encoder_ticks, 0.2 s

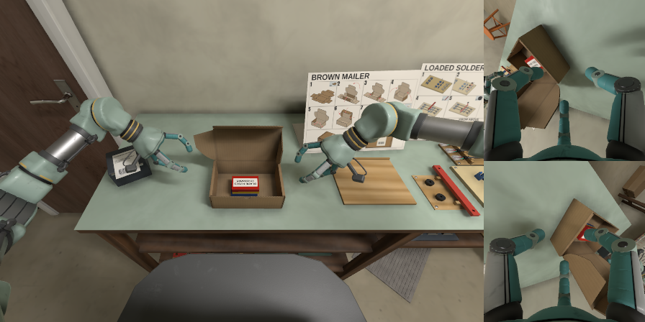R joints 89 54 -105 99 -80 61 104, 494 -196 967, 1 56 -83, -1 83 56, 69, tips 0 -43 146, 37 22 146, -37 21 146. L joints 54 45 -48 88 -112 96 89, 534 194 969, 3 -63 -77, 7 77 -63, 74, tips 0 45 147, 39 -23 146, -39 -23 147. Torso joints 428. Base. Head 0 49. Camera 105 0 1460, 66 0 -75, 0 -100 0
3063,2666,851,3173,1138,2742,3236,69,0,-43,146,37,22,146,-37,21,146,2660,2561,1503,3048,770,3139,3062,74,0,45,147,39,-23,146,-39,-23,147,428,0,0,2048,2049,2601

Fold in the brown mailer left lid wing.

3061,2654,838,3199,1109,2719,3296,70,0,-43,146,38,22,146,-37,21,146,2649,2502,1574,2834,906,3099,2795,81,0,49,147,43,-25,146,-43,-25,147,428,0,0,2048,2049,2601
